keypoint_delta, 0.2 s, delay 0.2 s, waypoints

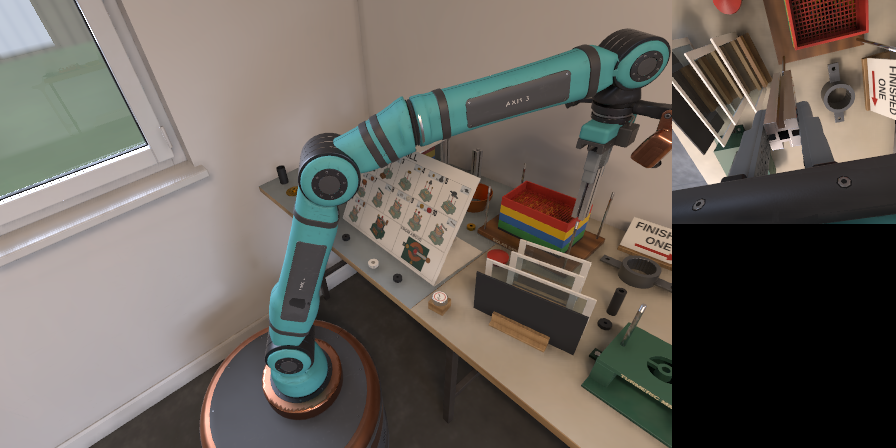R 466 457 665, 0 100 0, 81 0 58, 24. Base. Camera 754, -9 60 79, 99 15 0

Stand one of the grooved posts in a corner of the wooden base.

R499510501506501503496501496 B500500500
